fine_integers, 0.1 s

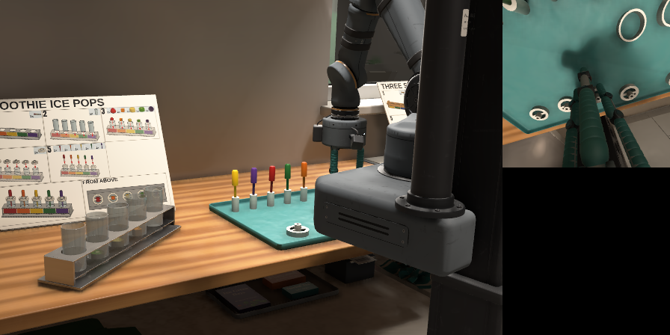R 415 -211 40, -1 0 -100, 22 -98 -1, 43. Base. Camera -497 865 445, 73 -64 -23, -65 -76 2
41548,-21087,3972,-31176,-3462,114,4262,0,0,0

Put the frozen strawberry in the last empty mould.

41461,-21059,2433,-31182,-3457,87,2065,-2,-5,-1
